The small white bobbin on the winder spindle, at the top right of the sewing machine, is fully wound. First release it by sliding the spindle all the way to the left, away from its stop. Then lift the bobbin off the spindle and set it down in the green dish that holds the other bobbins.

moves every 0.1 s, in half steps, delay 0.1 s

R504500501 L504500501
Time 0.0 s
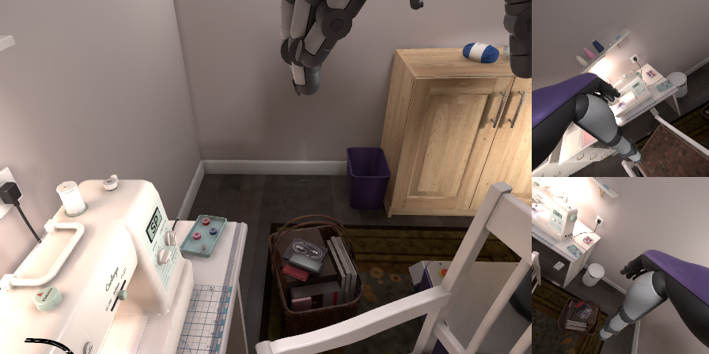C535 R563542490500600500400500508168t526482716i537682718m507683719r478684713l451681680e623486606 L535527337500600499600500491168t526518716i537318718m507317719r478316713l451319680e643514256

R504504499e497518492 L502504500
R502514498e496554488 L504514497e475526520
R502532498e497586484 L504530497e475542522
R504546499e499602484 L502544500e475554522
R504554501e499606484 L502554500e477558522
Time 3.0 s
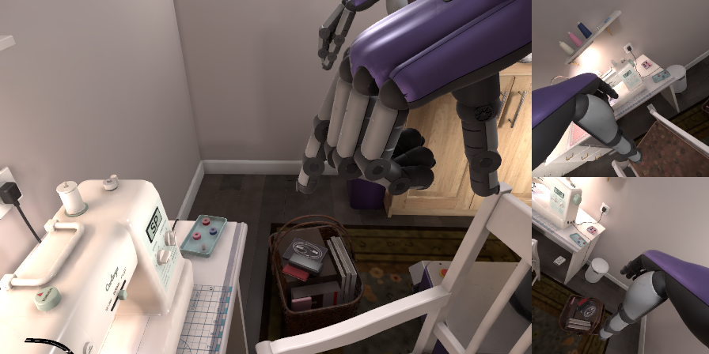C535 R563577490500600500400500508168t526481716i537682718m507683719r478684713l451681680e623558593 L535562337501600499600499492122t526519716i527318717m510423640r482430638l463433640e641554259

Lm500501495l499497480
Lt500499501i500502501m500500498r500500496l501498492
L490500504t500490502i500507501
L475498510500502502500t500488502i500512501
L450500518500506502500t500487501i499513500
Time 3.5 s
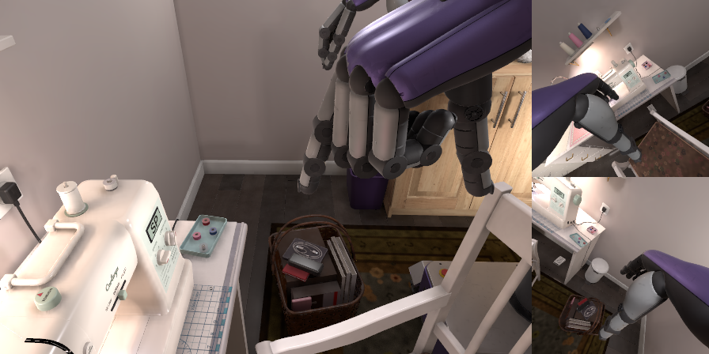C535 R563577490500600500400500508168t526481716i537682718m507683719r478684713l451681680e623558593 L533562338500600500600500491112t526513717i527326719m511424630r482430616l463432605e640554260

L427498526500508502500i499511500
L412496531499510504500i500512500
R502502500 L407496536499512506500i500512500
L405496536500514510500t500496498i500511500
L405496536500514512500t500490500i500512500
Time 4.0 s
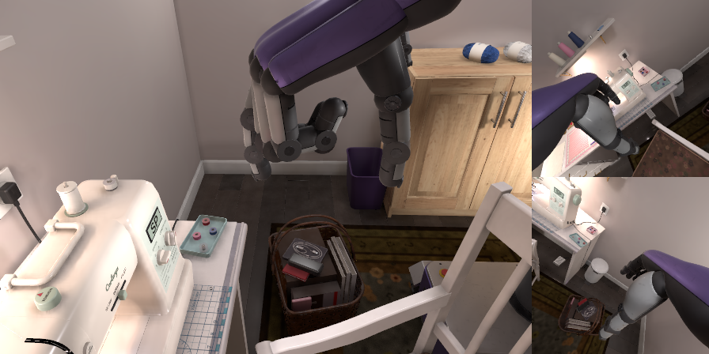C535 R563577490500600500400500509168t526481716i537682718m507683719r478684713l451681680e623558593 L512561346502600499598498481091t526502718i526348719m511424630r482430616l463432605e625554272

L404496534502514514500t500489500i500512500
L404496534502514514500t500489500i500512500
L404496534500514514500t500490500i500512499
L405498536501516516500t500489500i500512492
L405498536501514516500t500489500i501511486
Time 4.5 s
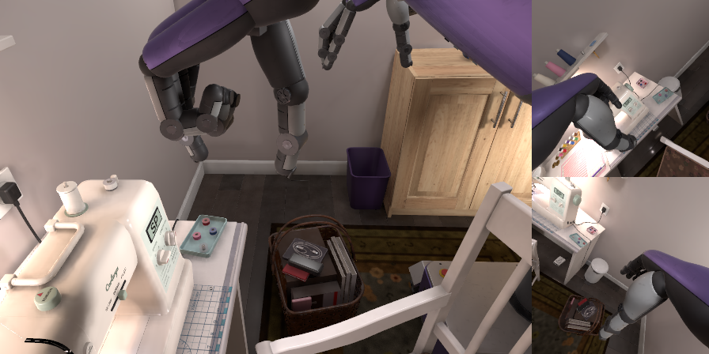C535 R563577490500600500400500509168t526481716i537682718m507683719r478684713l451681680e624558593 L485560355499600499594501466063t526485718i526368718m511424630r482430616l463432605e610550288

L406500534501512516500t500489500i503512482
L408498532501512516500t500489500i502511488
L412498531500510514500t500489496i502510494
L420500530500508514500t500489489i500507498
L426502529500506514500t501489486i500504499
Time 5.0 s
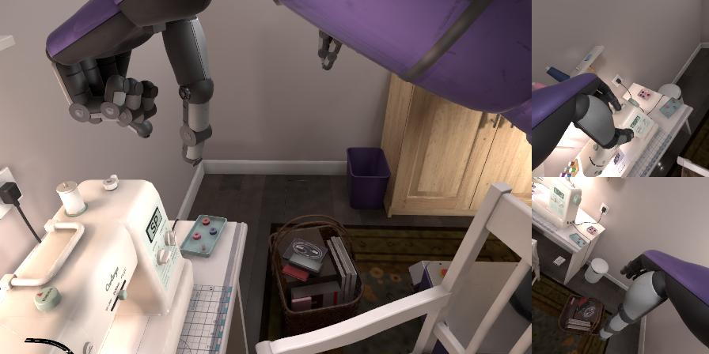C535 R563577490500600500400500509168t526481716i537682718m507683719r478684713l451681680e624558593 L460560364496600500588504453034t527466715i530387698m511424630r482430616l463432605e596541307

L435502525500502514500t502488483
L442500520500500512500t502490488
L450502518t501493494
L458502515t500495499
L468504513t499505504i501503499l500500499
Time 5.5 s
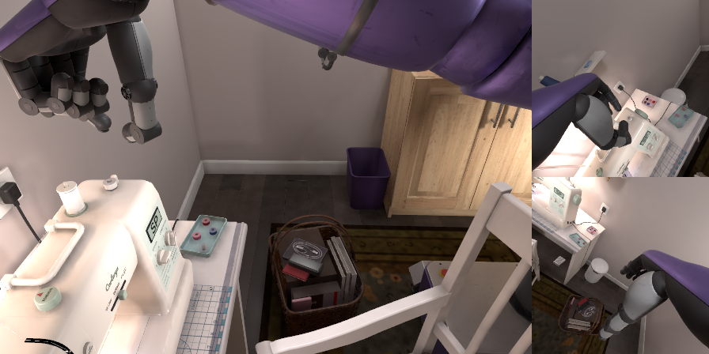C535 R563577490500600500400500509168t526481716i537682718m507683719r478684713l451681680e623558593 L443561370494600501586506449017t529450696i529388698m511424630r482430616l463432605e588529324

L475506510t499508503i500501500
L485506507t501497498i500501500
L494508503t501492497l501500500
L500506500
hold
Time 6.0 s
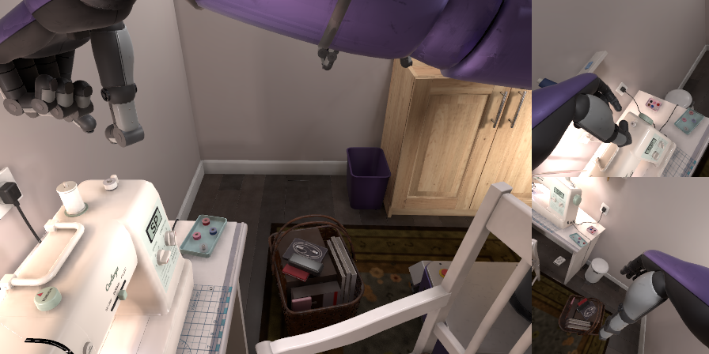C535 R563577490500600500400500508168t526481716i537682718m507683719r478684713l451681680e624558593 L436563372491600500586508450015t529448696i530389698m511424630r482430616l463432604e586524331

hold
hold
hold
hold
L506496501
hold
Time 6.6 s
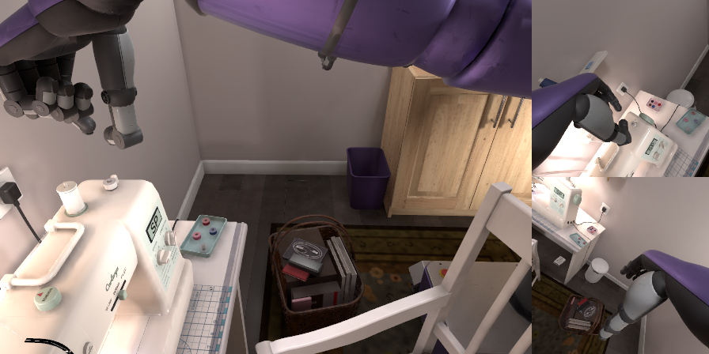C535 R563577490500600500400500508168t526481716i537682718m507683719r478684713l451681680e624558593 L436563372490600500586509450014t529446696i530389698m511424630r482430616l463432604e586526330

hold
hold
L504514499
L502530498
L500552498
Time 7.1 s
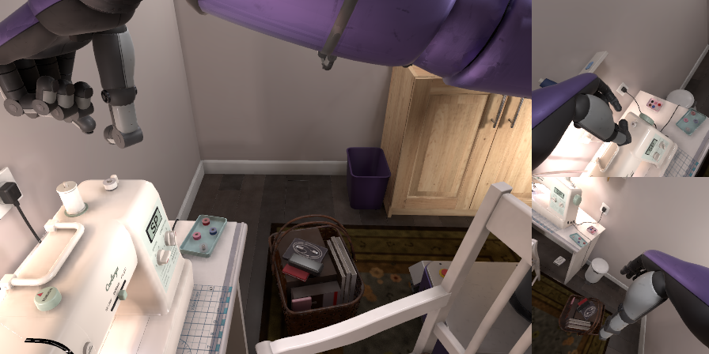C535 R563577490500600500400500508168t526481716i537682718m507683719r478684713l451681680e624558593 L436564372490600500586509450014t529446696i530389698m511424630r482430616l463432604e586527330

L498562498
L500566498
L500556500
L502544502
L504534501
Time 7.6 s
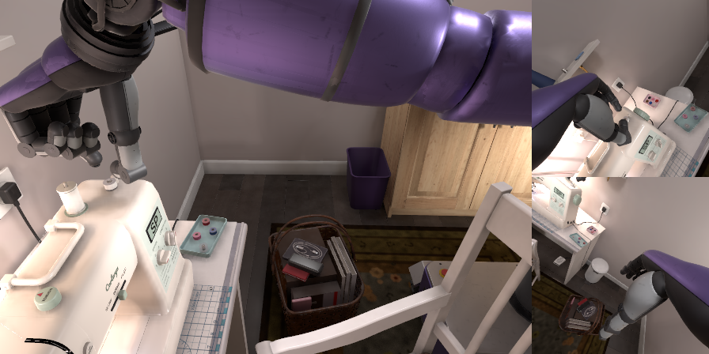C535 R563577490500600500400500508168t526481716i537682718m507683719r478684713l451681680e624558593 L434579372491600500586508450014t529446696i530389698m511424630r482430616l463432604e587532332

L506526501
L506516499
hold
hold
L506498501t500498500i500504500
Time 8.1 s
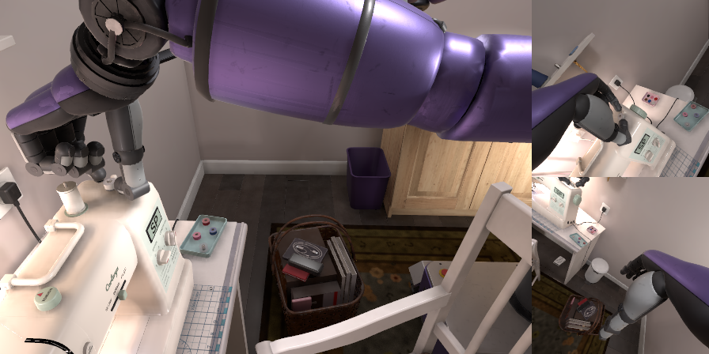C535 R563577490500600500400500508168t526481716i537682718m507683719r478684713l451681680e624558593 L434585372490600500586509450014t529446696i530389698m511424630r482430616l463432604e587536332

Li500505500
Lt500497500i500505500
Lt500497500i500506500
Lt500497500i501506500
Lt500497499i501506499
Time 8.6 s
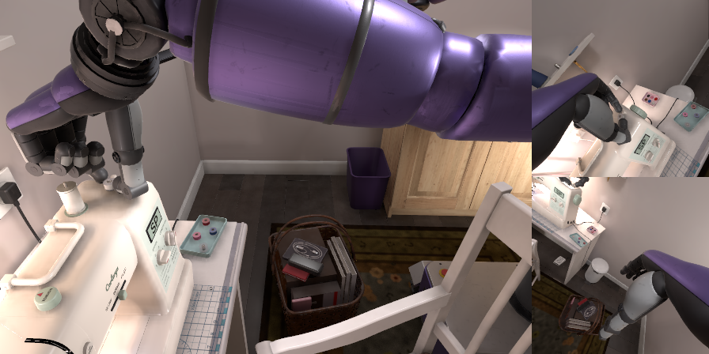C535 R563577490500600500400500508168t526481716i537682718m507683719r478684713l451681680e624558593 L434585372490600500586509450008t529443696i530394699m511424630r482430616l463432604e587536332

Lt500497499i501506499
Lt500497500i501506500
Lt500500499i500502499
Lt501497498i501505497m500500496r500499496l500499497
Lt501492497i501508495m500501494r500500495l501499495
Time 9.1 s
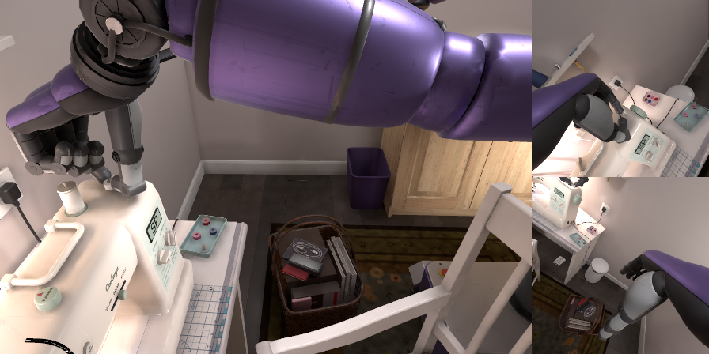C535 R563577490500600500400500508168t526481716i537682718m507683719r478684713l451681680e624558593 L434585372490600500586509450003t529441696i531399699m511424630r482430616l463432604e587535332

Lt501492497i501509495m500501494r500500495
Lt501490497i501509496m500500494r500499495l502499496
Lm500500494r500499495l501499496
Lm500500495r500499495l501499496
Lm500500495r500499495l500499496
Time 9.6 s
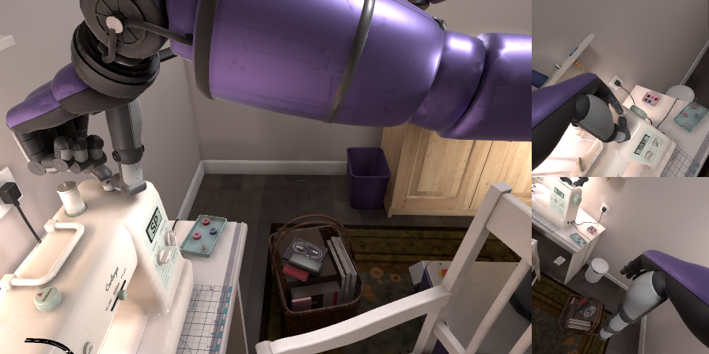C535 R563577490500600500400500508168t526481716i537682718m507683719r478684713l451681680e624558593 L434585372490600500586509450000t529439695i531401697m511424620r483429608l463430597e587535332

Lm500500495r500499495l500499496
Lm500499495r500499495l500499496
L508500497
L507500493m500498497r499498497l500498497
L507500491
